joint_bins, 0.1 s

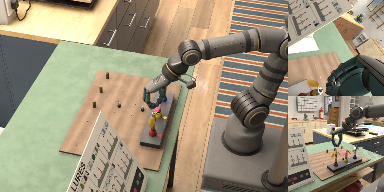R joints -34 -28 -16 126 -5 44 -4, 370 107 172, 0 0 -100, 91 42 0, 4, tips 12 30 104, 20 49 105, 5 44 105. Torso joints 447. Base. Camera 171 1218 1232, 15 -72 -67, -97 -23 3

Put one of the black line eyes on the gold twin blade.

128 128 128 128 128 128 128 0 128 128 128 128 128 128 128 128 128 128 128 128 128
